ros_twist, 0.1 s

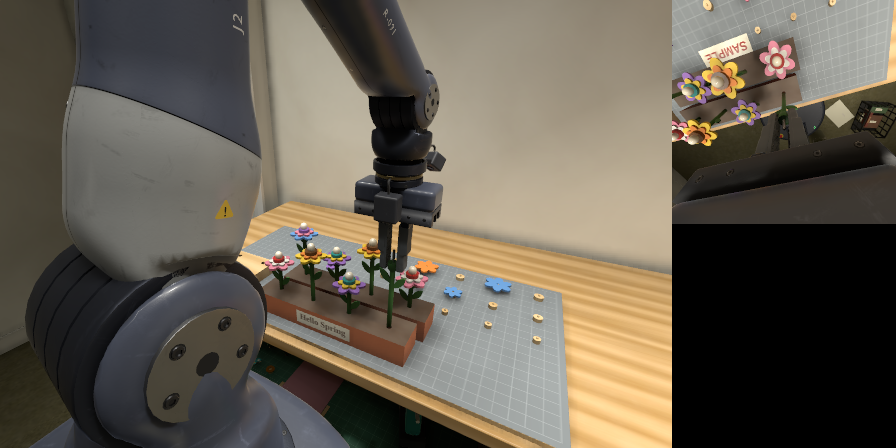R 385 -45 176, 0 0 -100, 0 -100 0, 15. Base. Camera -31 -192 421, 79 47 -39, 50 -86 -1

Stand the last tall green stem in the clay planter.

twist: {linear: {x: 0.000, y: 0.007, z: -0.061}, angular: {x: 0.00, y: 0.00, z: 0.00}}
gripper: {position: 0.009}
cmd_vel: {linear: {x: 0.000, y: 0.000}, angular: {z: 0.00}}
